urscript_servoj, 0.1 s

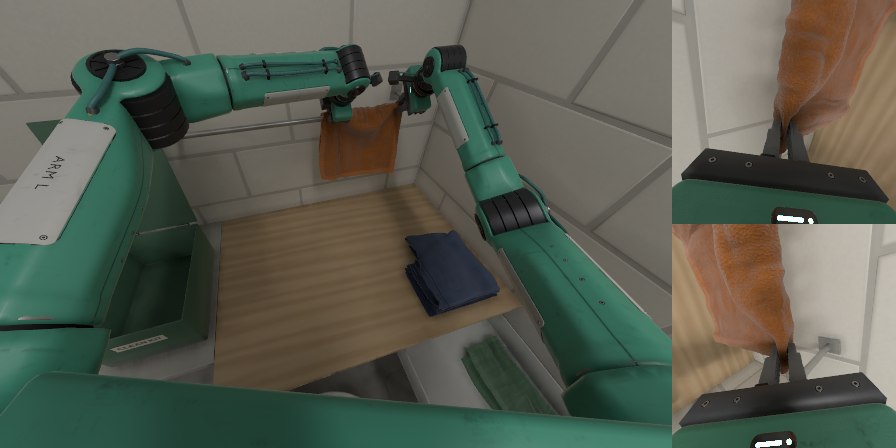R joints 76 9 -31 55 37 -74 -88, 911 -142 1284, 69 25 -67, 63 23 74, 12. L joints 108 10 -105 67 64 -77 -9, 830 69 1284, 68 26 -68, -64 -24 -73, 11. Torso joints 763. Base. Camera 137 5 1554, 68 5 -73, 7 -100 0
servoj([1.3291, 0.1638, -0.5378, 0.9630, 0.6480, -1.2998, -1.5404]) # right
rq_move(227) # right
servoj([1.8876, 0.1813, -1.8258, 1.1712, 1.1192, -1.3386, -0.1505]) # left
rq_move(230) # left
set_torso([0.763])
set_base([0.000, 0.000, 0.0000])

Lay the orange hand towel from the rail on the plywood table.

servoj([1.3297, 0.1652, -0.5372, 0.9656, 0.6492, -1.3038, -1.5399]) # right
rq_move(233) # right
servoj([1.8879, 0.1797, -1.8213, 1.1632, 1.1287, -1.3432, -0.1628]) # left
rq_move(237) # left
set_base([0.000, 0.000, -0.0003])
